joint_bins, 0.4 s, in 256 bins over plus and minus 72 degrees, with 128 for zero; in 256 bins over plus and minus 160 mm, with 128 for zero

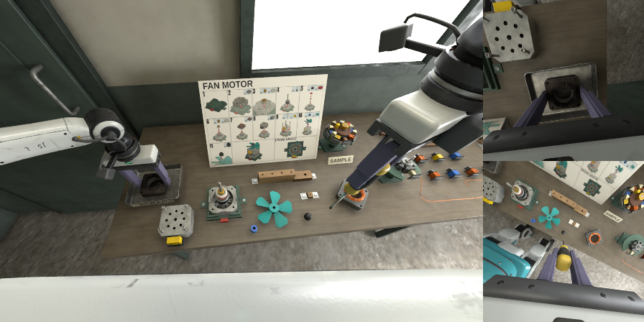R joints 106 61 -79 133 -67 103 -130, 303 -228 1082, 0 0 -100, 41 -91 0, 29. L joints 80 58 -100 104 -100 74 -126, 433 292 835, 0 0 -100, -10 99 0, 80. Torso joints 395. Base. Head -1 54. Camera 144 -1 1354, 59 -1 -81, -2 -100 0

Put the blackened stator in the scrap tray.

128 128 128 128 128 128 128 0 127 128 128 128 127 127 128 135 127 128 128 128 128 128
